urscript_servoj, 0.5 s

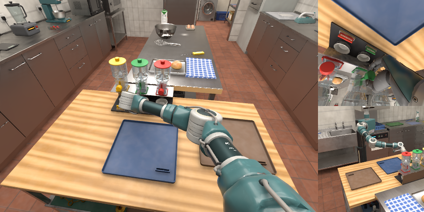R joints 65 23 -74 63 -163 60 92, 790 -192 163, 86 -51 -4, 10 24 -97, 24, tips 15 28 124, 24 66 125, 5 68 125, -10 42 56, -22 42 51. Torso joints 768. Base. Head -23 42. Camera 132 -36 676, 68 -29 -67, -39 -92 0
servoj([1.1336, 0.4056, -1.2975, 1.0928, -2.8399, 1.0484, 1.6103])
rq_move(191)
set_thumb([0.015, 0.028, 0.124])
set_index([0.024, 0.066, 0.125])
set_middle([0.005, 0.068, 0.125])
set_ring([-0.010, 0.042, 0.056])
set_little([-0.022, 0.042, 0.051])
set_torso([0.768])
set_base([0.000, 0.000, 0.0000])
set_head([-0.4053, 0.7321])

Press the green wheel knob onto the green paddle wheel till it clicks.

servoj([1.1398, 0.4063, -1.3298, 1.0789, -2.8590, 1.0185, 1.6367])
rq_move(231)
set_thumb([0.019, 0.069, 0.104])
set_index([0.020, 0.044, 0.117])
set_middle([0.005, 0.047, 0.115])
set_ring([-0.010, 0.043, 0.056])
set_little([-0.021, 0.042, 0.051])
set_base([0.000, 0.000, 0.0001])
set_head([-0.4072, 0.7321])
